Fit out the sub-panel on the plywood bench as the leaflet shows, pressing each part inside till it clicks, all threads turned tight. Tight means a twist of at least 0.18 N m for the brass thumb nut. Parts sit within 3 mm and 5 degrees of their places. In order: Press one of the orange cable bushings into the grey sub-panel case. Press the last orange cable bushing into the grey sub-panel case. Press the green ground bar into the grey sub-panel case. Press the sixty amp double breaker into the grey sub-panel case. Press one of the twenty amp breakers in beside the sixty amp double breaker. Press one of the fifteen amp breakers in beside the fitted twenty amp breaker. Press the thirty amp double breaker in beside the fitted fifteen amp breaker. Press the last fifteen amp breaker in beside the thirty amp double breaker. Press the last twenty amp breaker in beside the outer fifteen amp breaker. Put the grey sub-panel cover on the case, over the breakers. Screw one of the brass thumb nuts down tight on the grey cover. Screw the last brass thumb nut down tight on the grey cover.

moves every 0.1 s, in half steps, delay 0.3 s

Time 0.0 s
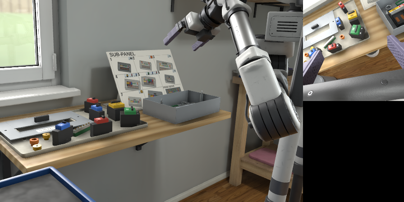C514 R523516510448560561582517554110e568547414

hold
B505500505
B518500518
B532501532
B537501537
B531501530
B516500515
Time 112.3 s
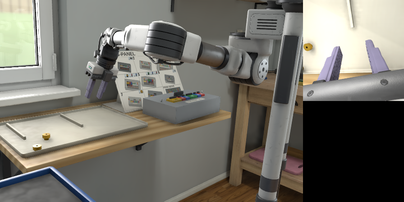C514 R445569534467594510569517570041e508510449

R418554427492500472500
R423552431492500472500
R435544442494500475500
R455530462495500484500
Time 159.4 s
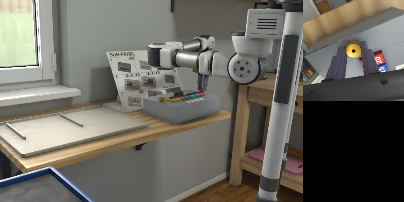C514 R566577629499600500545501411024e509530560

R497506499497622499500
R498504501497620499500
R498504501497620499500e500504504
R498504501498620501500
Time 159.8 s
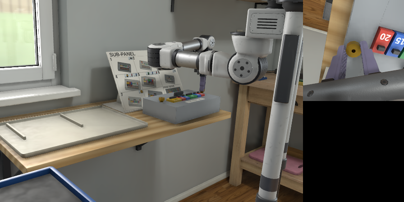C514 R566577629499600501469500405024e509530560

R498504501498620501500
R498504501498620501500
R498504501498612501510e499504503
R500504500498572501508
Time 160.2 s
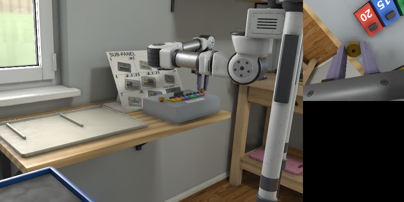C514 R566577629500600500407500464024e509530560

hold
R501502502500506500500
R500500500500492500500
R500500500500452500500
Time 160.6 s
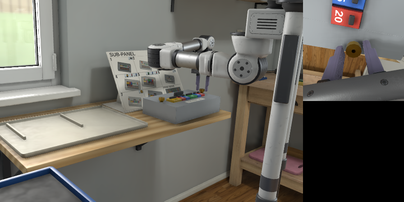C514 R566578629499600500408499538034e509531560

R500500500501408502500
R500500500501388502500e497502499
R500502500503384501500
R500502500503384501500
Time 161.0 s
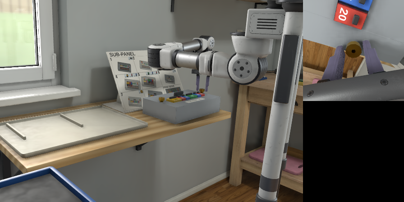C514 R566578629499600499401499515032e509531560

R500500500501384502500
R500500500500384500500e501502502
R500500500500384500500
R500500500501384502500
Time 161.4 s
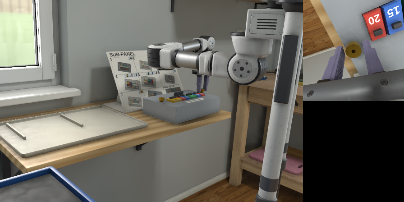C514 R566578629499600500424499435032e509530560

R500500500501384502500e497502499
R500502500503384501500
R500502500503382501500
R500500500501384502500e498500501
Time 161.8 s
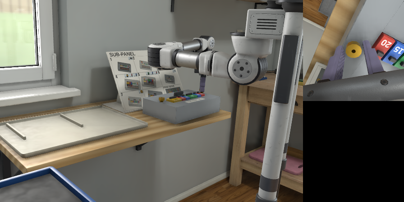C514 R566578629499600500501500400032e509530560

R500500500500384500500
R500500500500384500500
R499500498501384502500e498500501
R500500500501384502500
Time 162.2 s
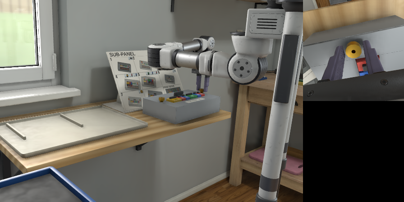C514 R566578629499600500577500437032e509530560

R500500500501384502500
R500500500501384502500e501500502
R500500500501384502500
R500502500501384502500
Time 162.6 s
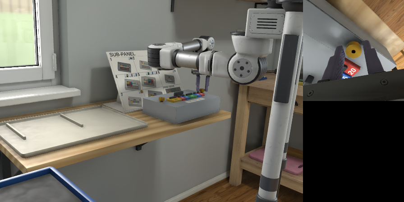C514 R566578629500600499598501519032e509530560

R500500500501384502500e498502501
R500500500501384502500
R500500500501390502488
R500500500501432502500
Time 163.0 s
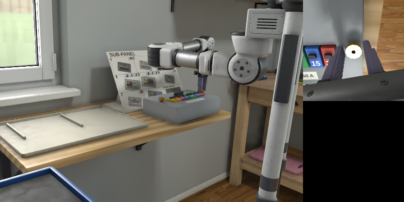C514 R566578629499600499549501587032e509530560

R500500500500476500500
hold
hold
hold
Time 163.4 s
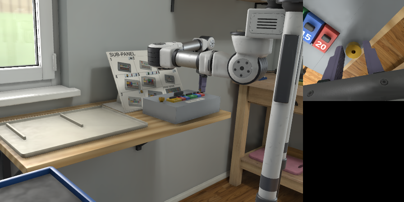C514 R566578629499600500489500599032e509530560

R500500500500508500500
R500500500500548500500
R500500500499592498500
R500500500499612498500e498506501
R500500500499616498500
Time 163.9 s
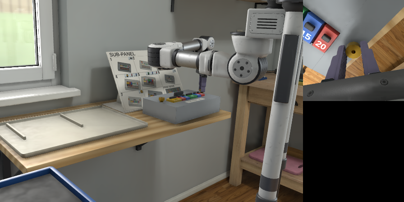C514 R566578629499600499488500599024e509530560

R500500500499616498500
R500500500497616499500
R500500500497616499500
R500500500499616498500e498504501
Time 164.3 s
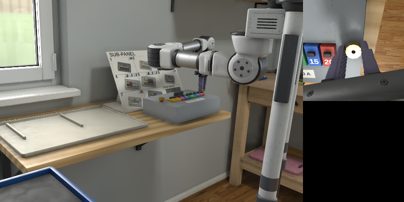C514 R566578629499600500562500579024e509530560

R500500500499616498500
R500500500497618499500
R500500500497618499500
R499500498499616498500e498506501
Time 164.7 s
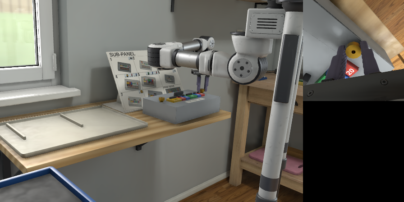C514 R566578629499600500599501515024e509530560

R499500498499616498500
R500500500499616498500
R500500500497616499500
R500500500497616499500
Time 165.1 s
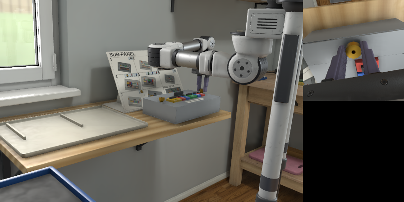C514 R566578629499600500567501426024e509530560

R500500500497616499500e501504502
R500500500497616499500
R500500500497616499500
R500500500497618499500
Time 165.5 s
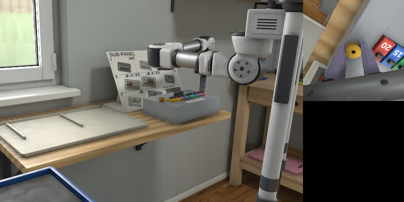C514 R566578629499600500486500401024e509530560

R500500500497618499500
R500500500497616499500
R500500500499616498500e501506502
R500502500499608498500
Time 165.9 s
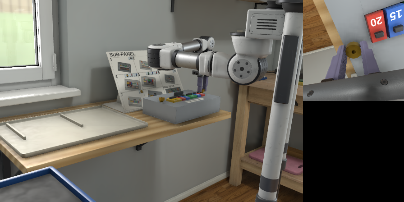C514 R566579629499600500415500447024e509531560

R500500500500568500500
R500500500500524500500
R500500500500504500500
hold
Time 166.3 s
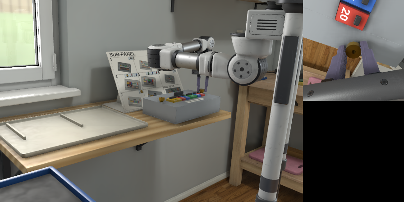C514 R566579629500600500402500520024e509531560

R500500500500500500510
R500500500500500500508
hold
hold
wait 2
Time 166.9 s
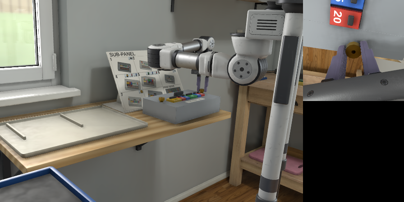C514 R566579629499600500408499539024e509531560

R500500500500492500500
R500500500500452500500
R500500500500408500500
R500500500501388502500e501502502
